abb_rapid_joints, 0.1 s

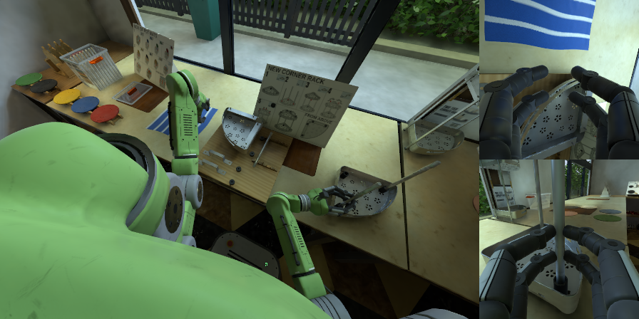R joints -38 -40 60 67 47 122 -40, 429 -237 108, 50 -87 3, -87 -50 1, 5, tips 19 -10 146, 18 12 146, -18 12 147, -18 -10 146. L joints 29 -24 91 59 142 115 -59, 518 439 178, 47 25 -85, 86 7 50, 27, tips 18 21 147, 18 -21 147, -18 -21 147, -18 21 147. Torso joints 601. Base. Camera 89 34 674, 48 24 -85, 45 -89 0
T_ROB_R: MoveAbsJ [-38.0,-39.7,59.8,66.8,47.2,121.8,-39.5], vmax, fine, tool0;
T_ROB_R: g_MoveTo 5.5;
T_ROB_R: Set_thumb [19.2,-9.9,145.9];
T_ROB_R: Set_index [18.4,11.6,145.7];
T_ROB_R: Set_middle [-18.4,11.7,146.7];
T_ROB_R: Set_ring [-18.4,-10.0,145.6];
T_ROB_L: MoveAbsJ [28.8,-24.5,91.1,59.2,142.4,114.8,-58.6], vmax, fine, tool0;
T_ROB_L: g_MoveTo 26.6;
T_ROB_L: Set_thumb [18.4,21.4,146.7];
T_ROB_L: Set_index [18.4,-21.2,146.6];
T_ROB_L: Set_middle [-18.4,-21.2,146.6];
T_ROB_L: Set_ring [-18.4,21.2,146.6];
Set_torso [601.3];
Set_base [0.0,0.0,0.0];

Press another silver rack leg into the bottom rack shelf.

T_ROB_R: MoveAbsJ [-38.0,-40.4,60.3,67.6,48.2,122.0,-40.4], vmax, fine, tool0;
T_ROB_R: g_MoveTo 0.0;
T_ROB_R: Set_thumb [18.5,18.5,128.3];
T_ROB_R: Set_index [18.4,-27.8,118.6];
T_ROB_R: Set_middle [-18.4,-30.5,116.4];
T_ROB_R: Set_ring [-18.4,28.8,118.6];
T_ROB_L: MoveAbsJ [28.7,-24.2,91.3,58.9,142.2,115.1,-58.7], vmax, fine, tool0;
T_ROB_L: Set_thumb [18.4,21.3,146.7];
T_ROB_L: Set_index [18.4,-21.4,146.8];
T_ROB_L: Set_middle [-18.4,-21.4,146.8];
T_ROB_L: Set_ring [-18.4,21.4,146.8];
Set_torso [599.8];
Set_base [0.2,0.1,0.0];
